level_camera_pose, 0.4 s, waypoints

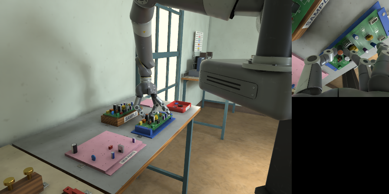R 11 359 966, 5 100 1, 97 -5 25, 14, tips 0 -21 175, 30 111 167, 0 17 177, -30 113 166. Base. Camera 419, 0 26 96, 100 -1 0
R503590492505600501597495525014t500500500i500500500m500500500r500500500 B500500500

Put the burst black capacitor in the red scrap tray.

R503586492505600501597495525000t500522491i500487507m500465482r500486509
